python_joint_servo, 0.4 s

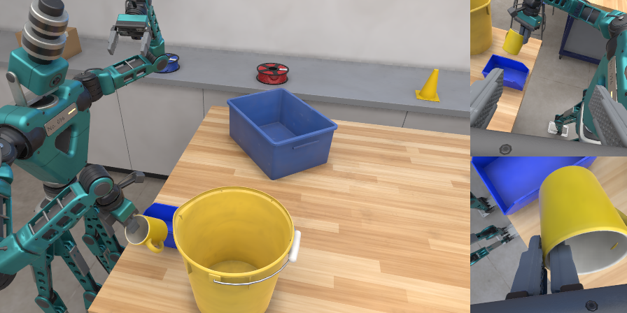R joints 49 54 -33 118 -97 103 -17, 411 -223 149, 12 27 -95, 93 -37 1, 11. L joints 95 60 -26 112 -41 90 -1, 265 169 496, 10 -84 -54, -99 -12 0, 94. Torso joints 263. Camera 829 -829 871, -17 80 -58, 98 22 1
right.servo_j([0.850, 0.935, -0.574, 2.062, -1.693, 1.789, -0.292])
right.gripper.move(0.011)
left.servo_j([1.653, 1.047, -0.445, 1.961, -0.713, 1.578, -0.023])
left.gripper.move(0.094)
torso.move(0.263)

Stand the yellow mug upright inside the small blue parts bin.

right.servo_j([1.167, 0.796, -0.863, 2.016, -1.659, 1.975, -0.265])
right.gripper.move(0.000)
left.servo_j([1.657, 1.045, -0.446, 1.957, -0.712, 1.580, -0.022])
torso.move(0.262)
